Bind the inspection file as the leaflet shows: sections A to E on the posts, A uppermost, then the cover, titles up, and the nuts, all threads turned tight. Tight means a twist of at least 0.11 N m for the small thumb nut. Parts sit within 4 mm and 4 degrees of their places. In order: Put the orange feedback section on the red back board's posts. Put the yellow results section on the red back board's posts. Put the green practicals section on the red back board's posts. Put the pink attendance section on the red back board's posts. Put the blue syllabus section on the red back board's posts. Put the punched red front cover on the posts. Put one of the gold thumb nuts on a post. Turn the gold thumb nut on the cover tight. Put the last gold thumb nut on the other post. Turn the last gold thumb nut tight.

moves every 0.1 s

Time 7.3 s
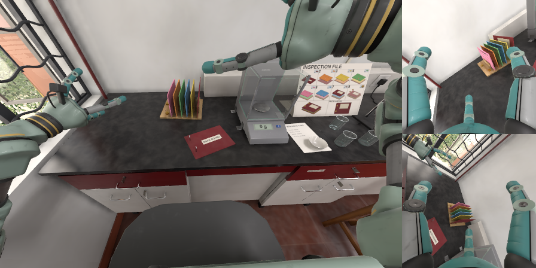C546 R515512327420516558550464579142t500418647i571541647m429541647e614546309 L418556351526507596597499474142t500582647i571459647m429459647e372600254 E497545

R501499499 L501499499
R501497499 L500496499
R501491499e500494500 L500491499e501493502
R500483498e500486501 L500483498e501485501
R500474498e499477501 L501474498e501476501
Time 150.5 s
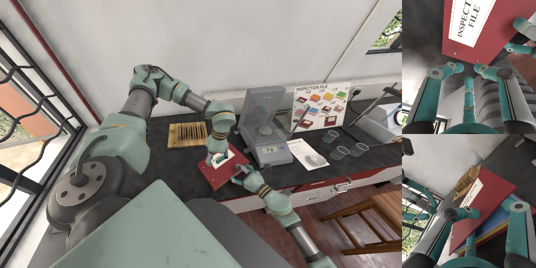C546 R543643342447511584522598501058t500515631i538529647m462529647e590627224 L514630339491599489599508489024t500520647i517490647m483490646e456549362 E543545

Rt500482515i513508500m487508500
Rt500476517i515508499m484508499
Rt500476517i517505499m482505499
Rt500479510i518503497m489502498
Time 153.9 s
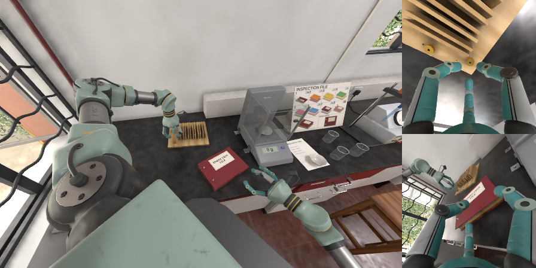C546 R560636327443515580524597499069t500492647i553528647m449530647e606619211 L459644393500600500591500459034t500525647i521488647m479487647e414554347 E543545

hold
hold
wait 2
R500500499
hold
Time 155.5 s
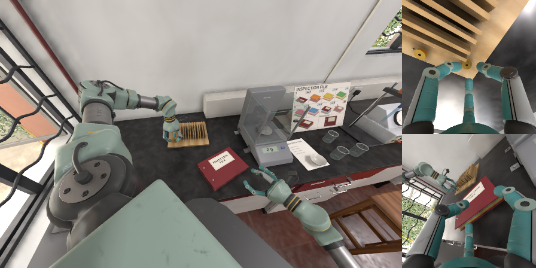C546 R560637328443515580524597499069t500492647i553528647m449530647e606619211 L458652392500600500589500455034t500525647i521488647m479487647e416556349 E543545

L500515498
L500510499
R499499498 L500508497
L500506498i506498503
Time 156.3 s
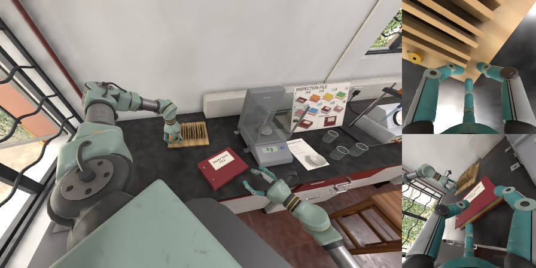C545 R560637328443515580524597499069t500492647i553528647m449530647e606619212 L459655393500600501589500455030t500525647i515489643m479487647e418558350 E543545

Li514496507
L499503498i516496507
L499498498i517495507
L499490498i518495507
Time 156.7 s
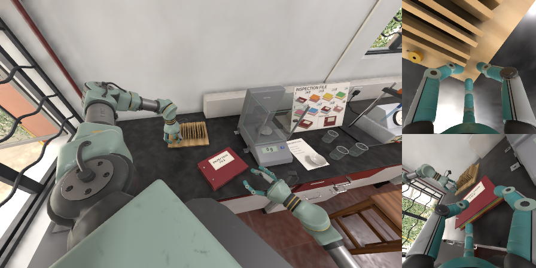C545 R560637328443515580524597499069t500492647i553528647m449530647e606619212 L459655393500600501590500455031t500525647i517489645m479487647e417557350 E543545

L499480499i518494506
L499474499i516495504
L499471498499500500500i502499500
L499477496499501501500i491502497
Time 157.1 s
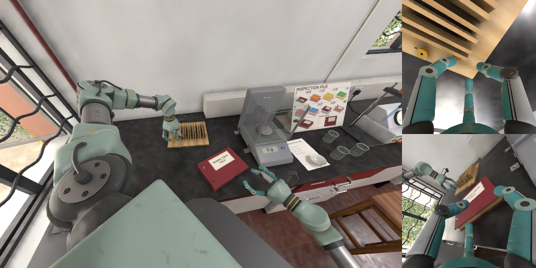C546 R560637327443515580524597499069t500492647i553528647m449530647e606619211 L458649392500600500589500455042t500525647i534484651m479487647e414555347 E543545

L500485496i488503496
L500493498
L500497499499500500500i495502498
hold
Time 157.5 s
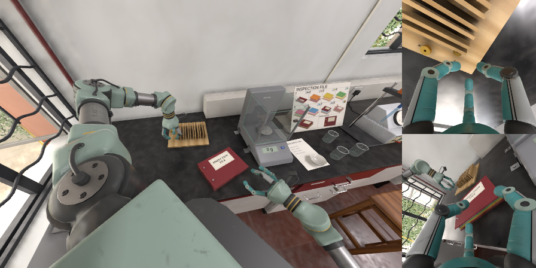C546 R560637328443515580524597499069t500492647i553528647m449530647e606619211 L458645392499600499589500454035t500525647i523487647m479487647e414555348 E543545

hold
hold
L500498498t500504500i504498500m496498500
L500499499501499500500t500513500i511494500m489494500
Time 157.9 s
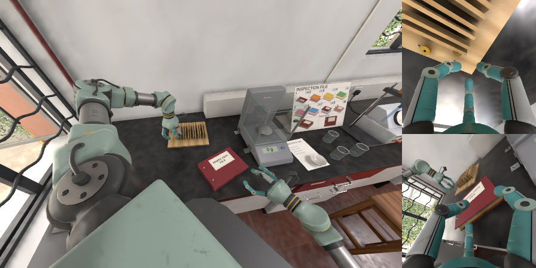C546 R560637327443515580524597499069t500492647i553528647m449530647e606619211 L458645392500600498589500454035t500526647i522487646m478487647e414555347 E543545

L501500500t500515500i513493500m487493500
L502501501501498500500i510494500
L503502502500497500500
L503503503500496500500
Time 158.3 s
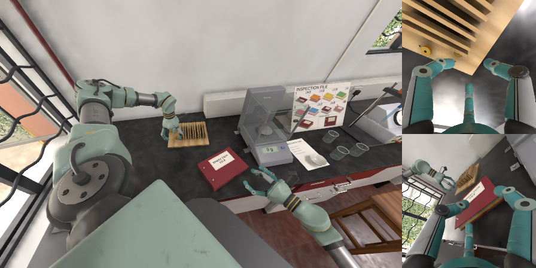C546 R560637328443515580524597499069t500492647i553528647m449530647e606619211 L459646393500600499590500456063t500540647i534480647m466480647e415555348 E543545

L503503503500495500500
L503503503501495500500
L503502503501496500500
L503503503501496500500
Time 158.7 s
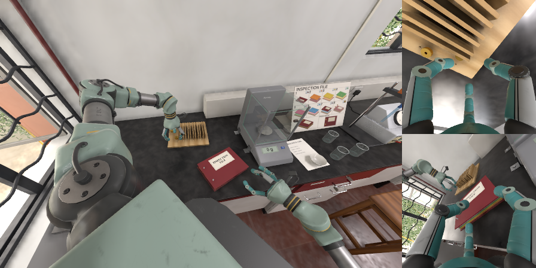C546 R560637328443515580524597499069t500492647i553528647m449530647e606619211 L460648394500600499592500461065t500541647i535480647m465480647e417555349 E543545

L503503503501496500500
L503503503501496500500
L503503503501496500500
L503503503500496500500
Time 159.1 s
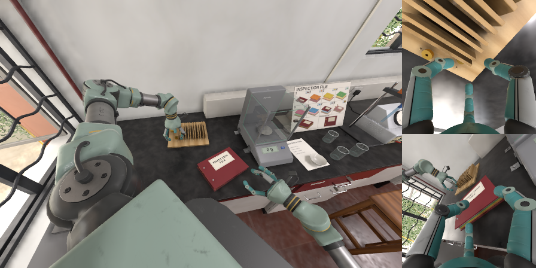C546 R560637328443515580524597499069t500492647i553528647m449530647e606619211 L461649396500600500594500465065t500541647i535480647m465480647e418556350 E543545

L503503502500496500500
L502503501500497500500
L501504500501498500500
L501505500
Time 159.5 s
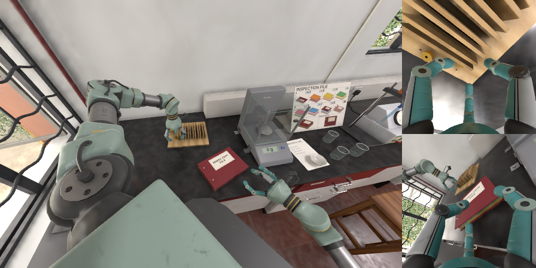C546 R560637327443515580524597499069t500492647i553528647m449530647e606619211 L461651397500600500595500469065t500541647i535480647m465480647e420557351 E543545

L500505499
L500505499
L500505498
L500505498
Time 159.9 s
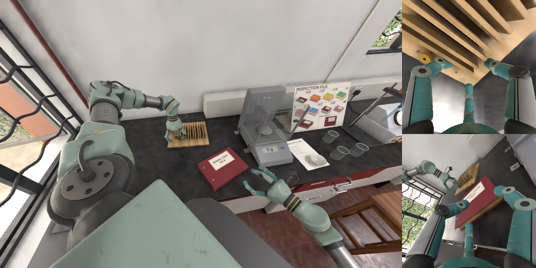C546 R560637327443515580524597499069t500492647i553528647m449530647e606619211 L461653397500600500595500469065t500541647i535480647m465480647e421558351 E543545

L500505498
L500505499
L500505499
L500504499
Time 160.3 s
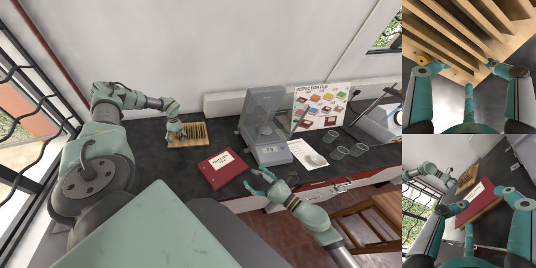C546 R560637327443515580524597499069t500492647i553528647m449530647e606619211 L461656397500600500595500469065t500541647i535480647m465480647e422558352 E543545

L500503498
hold
hold
hold
Lt500496500i496502500m504502500
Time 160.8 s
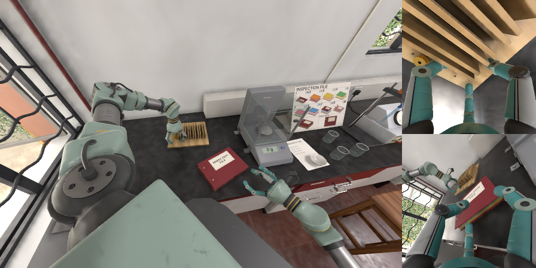C546 R560637327443515580524597499069t500492647i553528647m449530647e606619211 L461657397500600500595500469065t500541647i535480647m465480647e422559352 E543545

Lt500488500i490506500m510506500
L500498497t500488500i490506500m510506500
L501498495500499500500t500488500i490506500m510506500
L501498493t500494498i492505497m508504497
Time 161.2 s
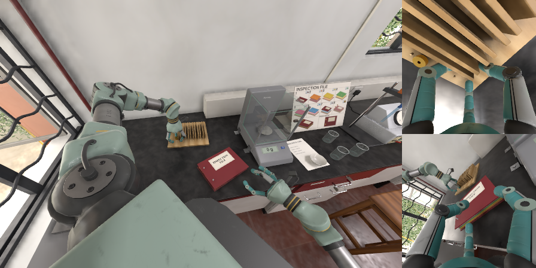C546 R560637327443515580524597499069t500492647i553528647m449530647e606619211 L461657397500600500595500469042t500528647i526485647m475486647e422559352 E543545

L501498493t500497500i498501500m502501500
L500498493500499500500t500494498i493504497m507504497
L500498493t500487496i485508494m515509494
L500499492500499499500t500500501i500500501m500500501
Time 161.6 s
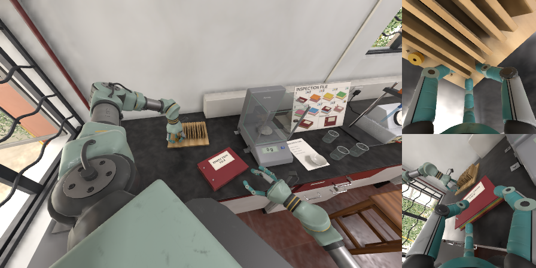C546 R560637327443515580524597499069t500492647i553528647m449530647e606619211 L462657395500600500596500471025t500520645i518490644m483490644e421559351 E543545

L501499492500499499500
L501499492t500508503i508495504m492495504
L501498493500499500500i504498502
L501498493t500501500i501499500m499499500
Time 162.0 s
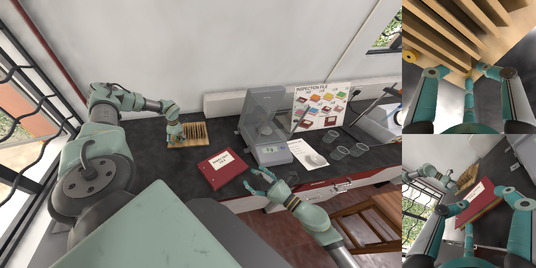C546 R560637327443515580524597499069t500492647i553528647m449530647e606619211 L462657393501600500596500472034t500525647i522487647m478488647e420559351 E543545

L500498493500499500500
L500499493500499500500
L500499493
hold
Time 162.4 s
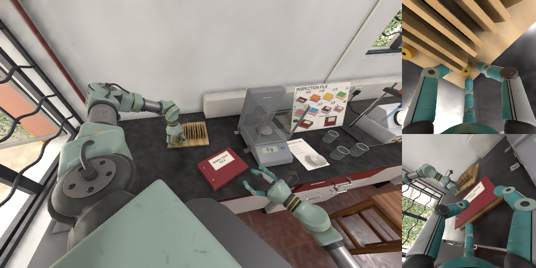C546 R560637328443515580524597499069t500492647i553528647m449530647e606619211 L462657391500600500596500473034t500525647i522487646m479488646e419559350 E543545

L500498496
hold
hold
hold
hold
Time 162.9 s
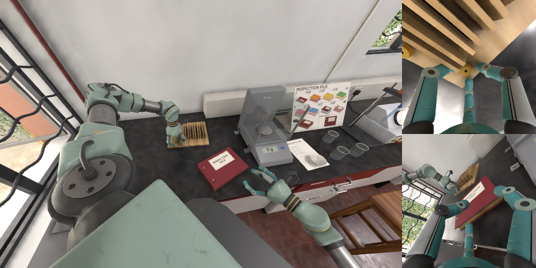C546 R560637328443515580524597499069t500492647i553528647m449530647e606619211 L462657390500600500596500473034t500525647i522487646m479488646e419559350 E543545

L500498499t500496500i497502500m503502500
L500498500t500495500i496502500
L500498502t500495500i496502500m504502500
L500498502t500495500i496503500m504502500
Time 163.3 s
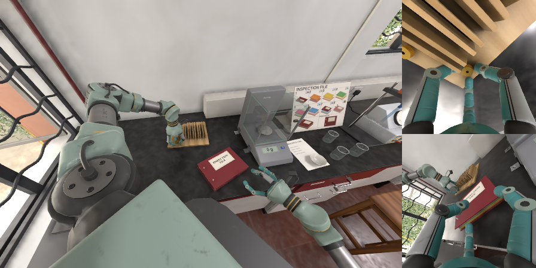C546 R560637328443515580524597499069t500492647i553528647m449530647e606619211 L462657391500600500596500473026t500520647i519489646m482489646e419559350 E543545

L500498502t500495500i496503500m504502500
Lt500495500i496503500m504502500
L500495499t500495500i496502500m504502500
L500491499t500500499i499500500m504502500
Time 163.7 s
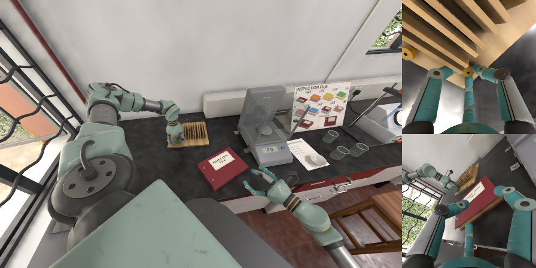C546 R560637328443515580524597499069t500492647i553528647m449530647e606619211 L462657392500600500596500473018t500516647i516490647m485491647e419559350 E543545

L500484499t500498499i498501499m500501500
L500478499t500493497i491506495m507505496
L500472498500499500500t500487494i484510491m513508492
L501468496500496500500t500488495i486509492
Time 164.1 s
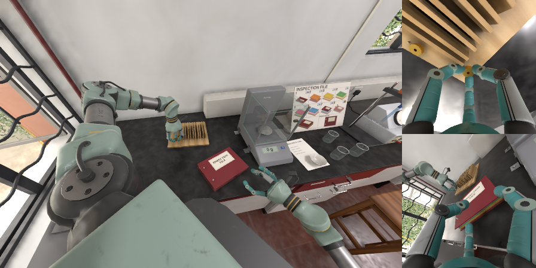C546 R560637327443515580524597499069t500492647i553528647m449530647e606619211 L462650392500600500596500473015t500515646i515491646m487493646e417557349 E543545

L506468491500487500500m512506493
L512471486500475500500
L519478478500460500500e499493501
L524484472500449500500
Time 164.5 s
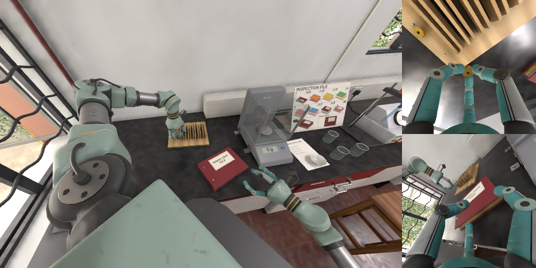C546 R560637328443515580525597499069t500492647i553528647m449530647e606619211 L466642387501600500600499503015t500514646i515491646m487493645e414555347 E543545

L527488469500442500500i485510492m513506494
L529491467500438500500t500487493i484511490m514507492
L529493467500437500500t500486493i482512489m516508491
L529494466500437500500t500485492i481512488m517509490
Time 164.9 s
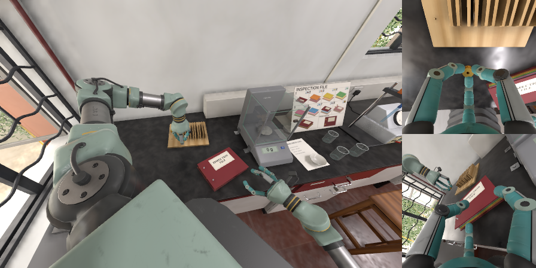C546 R560637328443515580524597499069t500492647i553528647m449530647e605619211 L475639377500600500575500566015t500514646i515491646m487492646e415554348 E543545

L529495466499437500500
L529496466499437500500e516501510
L528497466500437500500e519502510
L529498467500437500500e521503511
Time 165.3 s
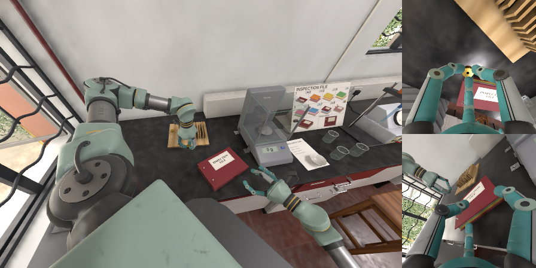C546 R560637328443515580524597499069t500492647i553528647m449530647e606619211 L485638366500600500514500599015t500514646i515491646m487493645e420555351 E543545

L529499467500437500500e522505511
L529501466500437499500
L529502466500437499500
L528503466500437499500
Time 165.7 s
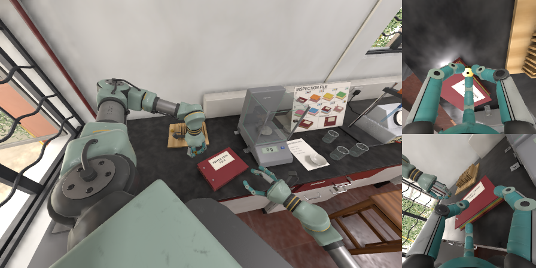C546 R560637328443515580524597499069t500492647i553528647m449530647e605619211 L494639356500600500446500584015t500514646i515491646m487493645e426557354 E543545

L528504467500437500500
L527505468500440500500e532515510
L523504473500450500500
L517503479500462499500
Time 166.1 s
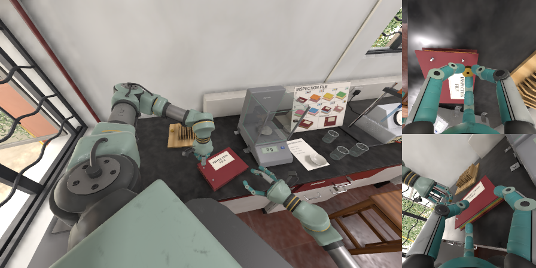C546 R560637328443515580524597499069t500492647i553528647m449530647e605619211 L503641347500600500407500535015t500514646i515491646m487493645e436562358 E543545

L510501487500477499500
hold
Lt500490495i486510492m511504494
L500498499500499500500
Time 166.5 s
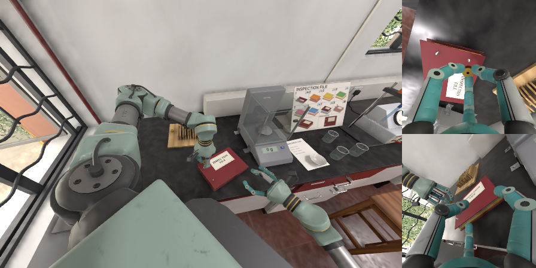C546 R560637328443515580524597499069t500492647i553528647m449530647e605619211 L505642345500600500402500521015t500514646i515491646m487492646e438564358 E543545

L500498499
hold
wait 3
L500500498
L499502498
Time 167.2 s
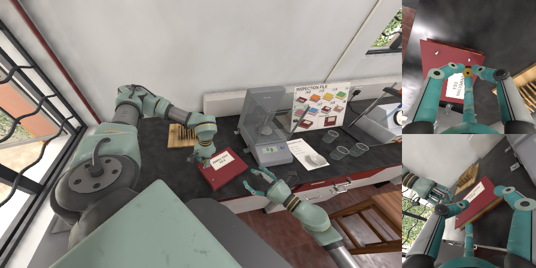C546 R560637328443515580524597499069t500492647i553528647m449530647e605619211 L505642345500600500402500521015t500514646i515491646m488492645e438564358 E543545

L499505498
L499506498
L499506499
L500506499
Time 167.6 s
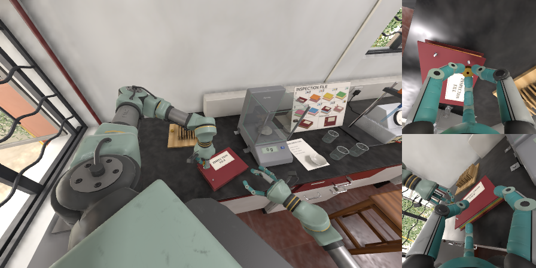C546 R560637328443515580524597499069t500492647i553528647m449530647e605619211 L504644345500600500402500521015t500514646i515491646m488492645e438565358 E543545

L500506499
L499506498
L499506498
L499506498t501490496i485509492m511506495
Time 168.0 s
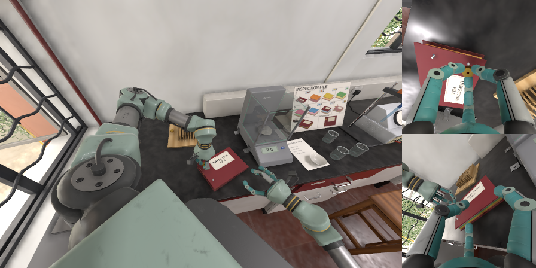C546 R560637328443515580524597499069t500492647i553528647m449530647e605619211 L504646345500600500402500521015t500514646i515491646m488492645e438566358 E543545

L500506499
L500505499
L500505499
L500504498
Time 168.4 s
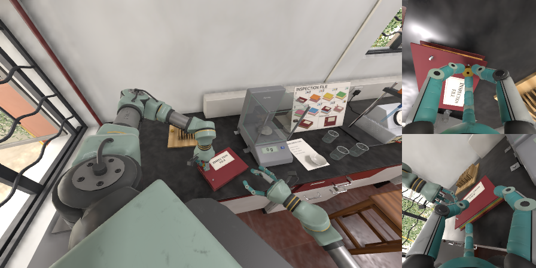C546 R560637328443515580524597499069t500492647i553528647m449530647e605619211 L504649345500600500402500521015t500514647i515491646m487492646e438567358 E543545

L500504498
L500503498
L500503499
L500503499t501490495i484509491m512505494
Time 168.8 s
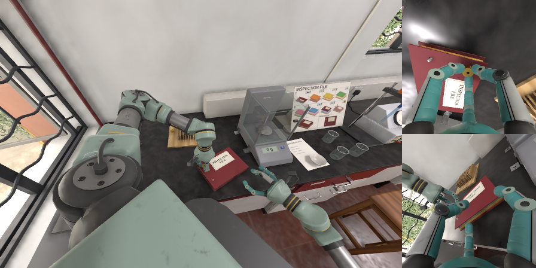C546 R560637328443515580524597499069t500492647i553528647m449530647e605619211 L504650345500600500402500521015t500514647i515491646m487492646e439568358 E543545

L500503499t501489494
L500502498t501489494
L500502498t501489494i483511490m513506493
L500502498t501488494m514507492
L500503498t501487493i481512488m516507491
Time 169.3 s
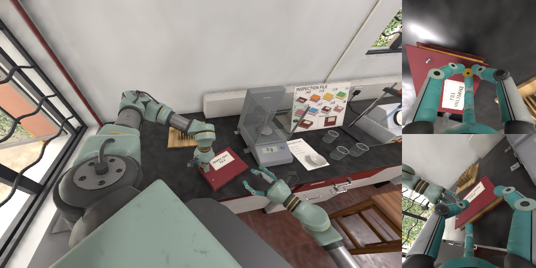C546 R560637328443515580525597499069t500492647i553528647m449530647e605619211 L504651345501600500402500521015t500514646i515491646m487492646e439569358 E543545

Lt501486493i480512488m517508490
L500498499t501486493
Lt501486493
Lt501486493i481512488m517507491
hold
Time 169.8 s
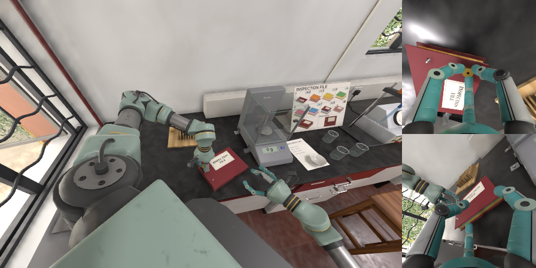C546 R560637328443515580524597499069t500492647i553528647m449530647e605619211 L504651345500600500402500521015t500514646i515491646m487493645e439569358 E543545

hold
hold
L501499498500524500500
L501499499500549501500
L501499499500570501500
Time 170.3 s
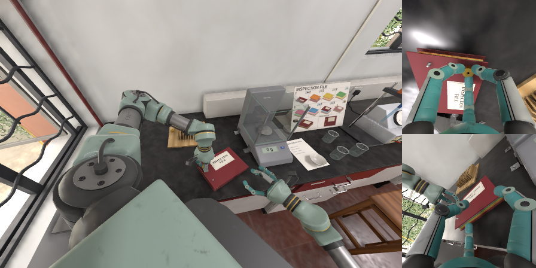C546 R560637328443515580524597499069t500492647i553528647m449530647e605619211 L504651345500600500409500541015t500514646i515491646m487492646e439568358 E543545

L502499499500576501500e511484506
L502499498500578500500
L501499498500578500500
L501499498500578500500
